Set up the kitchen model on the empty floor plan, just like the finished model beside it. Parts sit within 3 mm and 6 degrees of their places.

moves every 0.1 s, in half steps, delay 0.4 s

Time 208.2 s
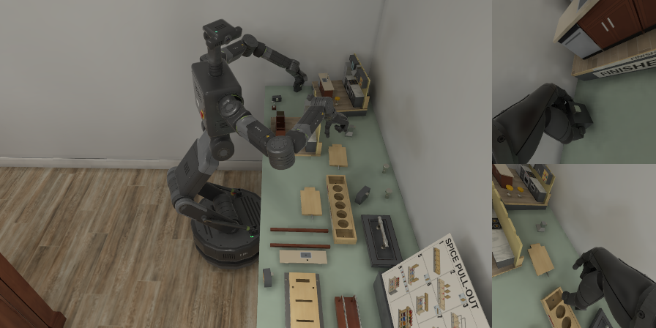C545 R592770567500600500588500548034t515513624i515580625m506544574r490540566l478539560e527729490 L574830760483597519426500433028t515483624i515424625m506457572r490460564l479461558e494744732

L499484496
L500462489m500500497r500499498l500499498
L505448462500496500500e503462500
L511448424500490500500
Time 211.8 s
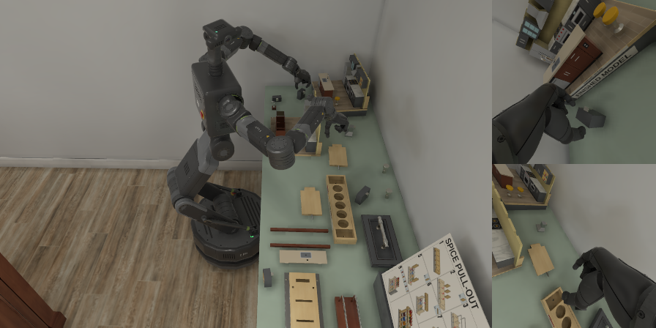C545 R592770567500600500588500548034t515513624i515580625m506544574r490540566l478539560e527729490 L577818738493596528402500479031t515485624i515422625m507456574r490460566l479461560e488734736

L497496500503554497500e479520509
L497498500503548497500
L496500498501546499500
L496498501501542499500
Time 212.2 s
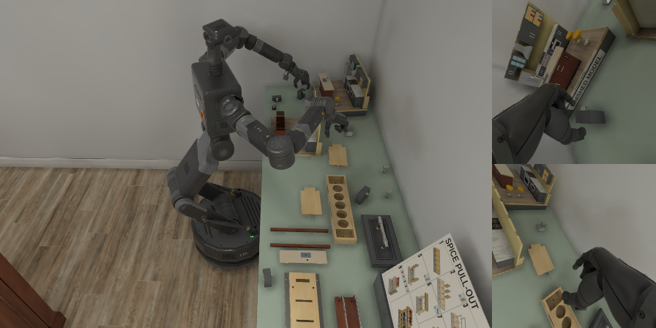C545 R592771567500600500588500548034t515513624i515580625m506544574r490540566l478539560e527729490 L577818738506595530403499523034t515487624i515420625m507456574r490460566l479461560e482736739

L497498500501532499500
L497498500501522499500
hold
hold
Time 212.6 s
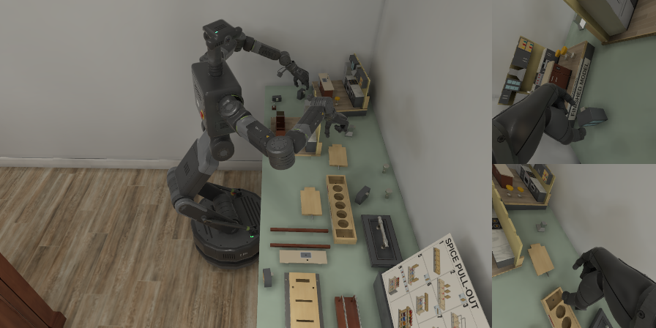C545 R592770567500600500588500548034t515513624i515580625m506544574r490540566l478539560e527729490 L577818738519594527418500557034t515487624i515420625m507456574r490460566l479461560e478741741

hold
L499514499500502500500
L499530499500504500500t500497500i500503500
L499538499501506501500t500491500i500508500
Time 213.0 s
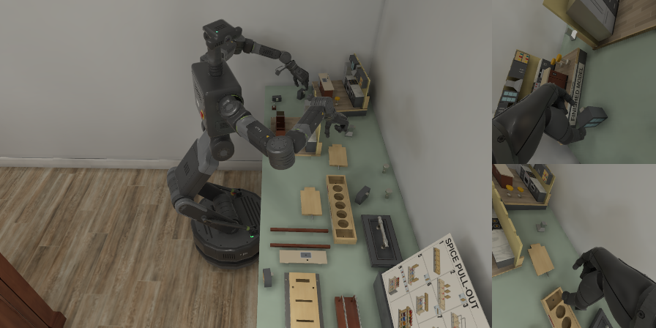C545 R592770567500600500588500548034t515513624i515580625m506544575r490540566l478539560e527729490 L577818738523594525426500567034t515487624i515420625m507456574r490460566l479461560e477745741

L499530499t500499500i500503500
L499518499t500494499i500506499m500500499r500500499l500500499
Lt500499500i500502500m500501500r500499500l500501500
Lt500496500i500504500r500499500l500500501
Lt500497500i500504500m500500501r500500501l500500501
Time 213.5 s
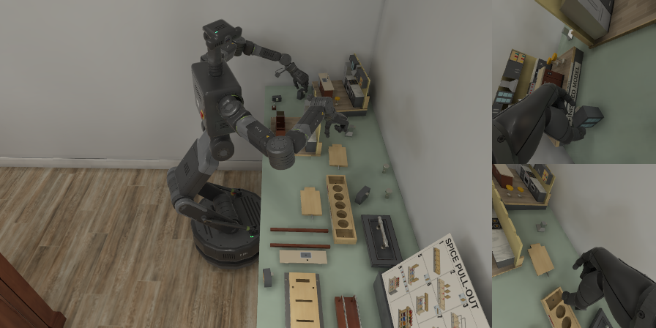C545 R592770567500600500588500548034t515513624i515580625m506544574r490540566l478539560e527729490 L577823738523594525427500569029t515483624i515423625m507456574r490460566l479461560e478748740

Lt500496500
Lt500498500
Lt500491498i501509498m500500498r500500498l501500498
Lt501485497i502515497m500500497r500500497
Lt501483496i502516496m500500497r500500497l501500497
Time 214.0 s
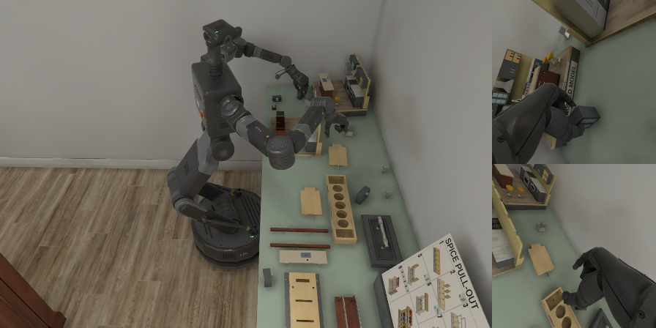C545 R592770567500600500588500548034t515513624i515580625m506544574r490540566l478539560e527729490 L577825737523594525428499569021t515479624i515429625m507457575r490460567l478461560e479750740

L497484497t501483496i502517496m500500497r500500497
L499458490500498500500m500500497r500500497l501500497
L501432469499492501500m500500497r500500497
L502412435496486504500m500500497r500500497l500500498e500428506
L503404407491480505500t502483496m500500497r500500497l500500498
L502404394490476507500
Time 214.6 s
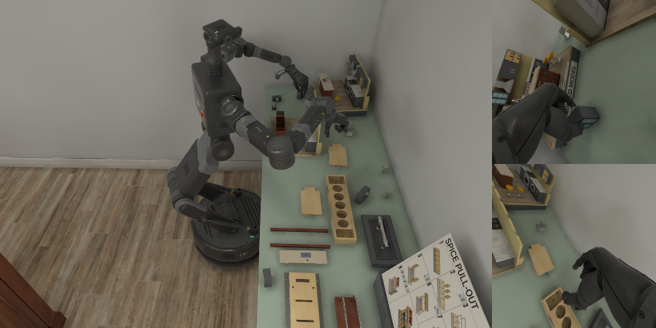C545 R592770567500600500588500548034t515513624i515580625m506544574r490540566l478539560e527729490 L577825737523594525428499569019t515477624i515430625m507456571r490460563l479461557e479749740

L500412390490472510500m500500497r500499498l500499498
L500412387490470510500
L502416388488470508500e538436473
L502420385487472507500t501483496m500499498r499499499l500499499e539440469
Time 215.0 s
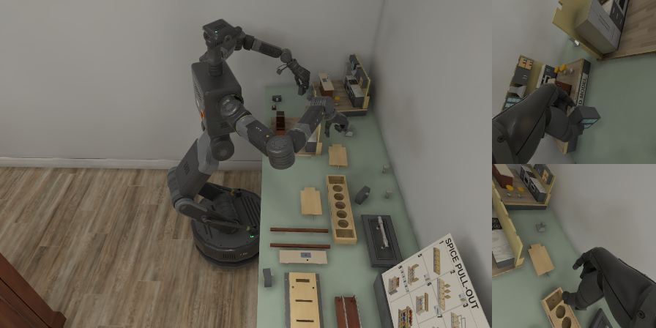C545 R592770567500600500588500548034t515513624i515580625m506544574r490540566l478539560e527729490 L577809726519595524422500563019t515477624i515430625m507456567r490460559l479461554e478737741

L502428380487470507500e546446462
L502442374486468505500e555454453
L501454370486466505500r500499499l500499499
L501466367486466505500
